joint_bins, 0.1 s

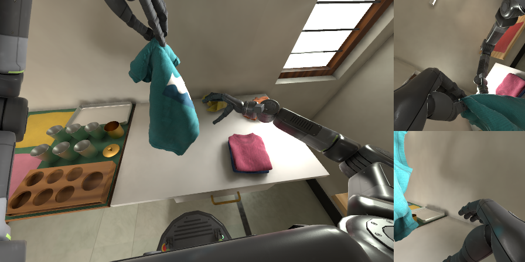R joints 50 58 -57 101 137 -23 -29, 508 -132 997, 5 82 -57, 81 30 50, 90, tips 15 -6 124, 21 99 126, 4 99 125, -12 100 122, -28 100 105. L joints 96 26 -43 85 118 -84 -44, 431 23 1290, 19 -43 -88, 35 87 -34, 0, tips 17 -40 125, 23 -54 127, 4 -48 125, -12 -47 121, -28 -49 109. Torso joints 294. Base. Head -8 48. Camera 90 -12 1380, 63 -9 -77, -14 -99 0

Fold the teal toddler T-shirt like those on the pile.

129 129 123 132 128 138 139 239 128 128 128 128 128 128 128 128 128 128 128 128 128 128 128 128 128 128 128 128 128 128 1 128 128 128 128 128 128 128 128 128 128 128 128 128 128 128 128 128 128 128 128 128
